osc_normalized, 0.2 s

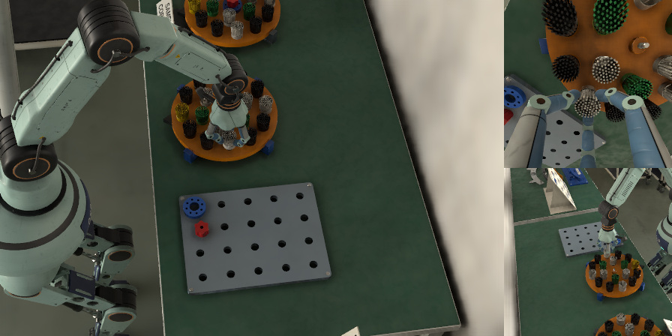R 434 108 94, 0 1 -100, 97 25 1, 28, tips 0 -21 146, 18 10 146, -20 12 145. Base. Camera 310 -954 1649, 9 52 -85, 99 -13 3

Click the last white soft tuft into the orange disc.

[0.001, 0.001, -0.066, 0.000, 0.000, 0.000, 0.83, 0.000, 0.000, 0.000, 0.008, 0.005, 0.007, -0.006, 0.003, 0.003, 0.000, 0.000, 0.000]
